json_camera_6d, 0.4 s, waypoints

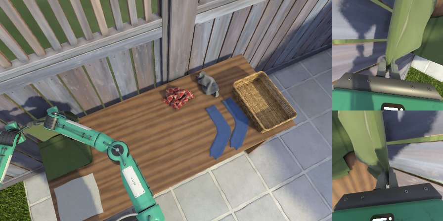R -627 18 1359, -29 -18 94, -33 -90 -28, 8. L -818 100 1316, -28 -18 94, 34 90 27, 9. Base. Camera 2326, 1 -43 -90
{"right": {"position": [-0.627, 0.018, 1.359], "rotation": [-0.900, 0.387, -0.202, -0.326, -0.903, -0.278], "gripper": 0.008}, "left": {"position": [-0.818, 0.100, 1.316], "rotation": [0.898, -0.396, 0.194, 0.338, 0.900, 0.275], "gripper": 0.009}, "base": [0.000, 0.000, 0.000]}

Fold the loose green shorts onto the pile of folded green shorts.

{"right": {"position": [-0.627, 0.018, 1.359], "rotation": [-0.900, 0.387, -0.202, -0.326, -0.903, -0.280], "gripper": 0.006}, "left": {"position": [-0.818, 0.100, 1.316], "rotation": [0.898, -0.396, 0.194, 0.337, 0.900, 0.276], "gripper": 0.005}, "base": [0.000, 0.000, 0.000]}
